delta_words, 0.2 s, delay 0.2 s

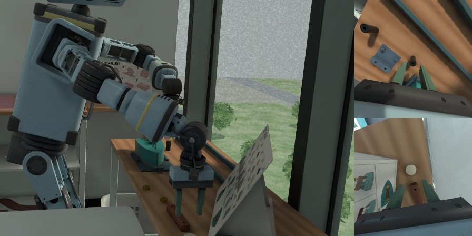R 65 520 1212, 0 100 0, -97 0 -25, 48. L -1 519 2029, 0 100 0, 70 0 -72, 34. Base. Camera 1394, 1 21 98, 100 -6 0

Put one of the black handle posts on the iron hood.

R right 6 down 25 near 25 tipaway 0 L right 0 B500500500
